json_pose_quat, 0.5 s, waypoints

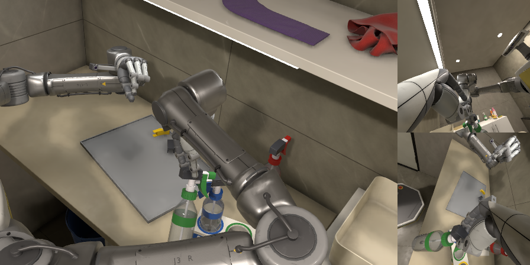R 520 -112 298, -2 -41 -91, 27 87 -40, 17, tips 16 33 134, 23 65 136, 8 66 135, -11 47 60. L 533 150 358, -42 -84 -35, -7 42 -91, 3, tips 16 -36 132, 18 -62 133, 7 -47 79, -11 -43 70. Base. Camera 29 -606 976, 55 55 -63, 76 -65 10
{"right": {"position": [0.520, -0.112, 0.298], "rotation": [0.017, 0.135, 0.968, -0.211], "gripper": 0.017, "thumb": [0.016, 0.033, 0.134], "index": [0.023, 0.065, 0.136], "middle": [0.008, 0.066, 0.135], "ring": [-0.011, 0.047, 0.060]}, "left": {"position": [0.533, 0.150, 0.358], "rotation": [0.197, -0.089, -0.818, 0.533], "gripper": 0.003, "thumb": [0.016, -0.036, 0.132], "index": [0.018, -0.062, 0.133], "middle": [0.007, -0.047, 0.079], "ring": [-0.011, -0.043, 0.070]}, "base": [0.000, 0.000, 0.000]}

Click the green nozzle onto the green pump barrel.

{"right": {"position": [0.470, -0.004, 0.301], "rotation": [-0.011, -0.166, 0.985, -0.042], "gripper": 0.002, "thumb": [0.031, 0.066, 0.121], "index": [0.022, 0.047, 0.128], "middle": [0.006, 0.050, 0.127]}, "left": {"position": [0.534, 0.150, 0.357], "gripper": 0.013, "thumb": [0.015, -0.029, 0.134], "index": [0.016, -0.072, 0.135], "middle": [0.007, -0.047, 0.080], "ring": [-0.011, -0.043, 0.072]}}
